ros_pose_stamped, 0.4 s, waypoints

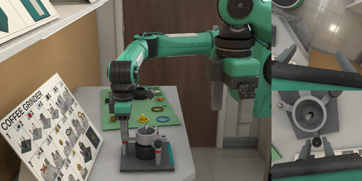R 596 157 975, -1 -1 -100, 18 98 -1, 32. L 430 559 1201, 0 0 -100, 0 100 0, 110. Camera 674 1087 1457, -12 -93 -34, -99 13 -3
right_pose: {position: {x: 0.5964, y: 0.1571, z: 0.9747}, orientation: {x: -0.092, y: -0.996, z: 0.004, w: 0.003}}
right_gripper: {position: 0.0324}
left_pose: {position: {x: 0.4300, y: 0.5585, z: 1.2011}, orientation: {x: 0.000, y: 1.000, z: 0.002, w: 0.001}}
left_gripper: {position: 0.1100}

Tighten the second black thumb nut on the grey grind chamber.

right_pose: {position: {x: 0.5965, y: 0.1576, z: 0.9747}, orientation: {x: 0.185, y: -0.983, z: 0.004, w: 0.002}}
right_gripper: {position: 0.0004}
left_pose: {position: {x: 0.4300, y: 0.5588, z: 1.2010}, orientation: {x: 0.000, y: 1.000, z: 0.002, w: 0.000}}
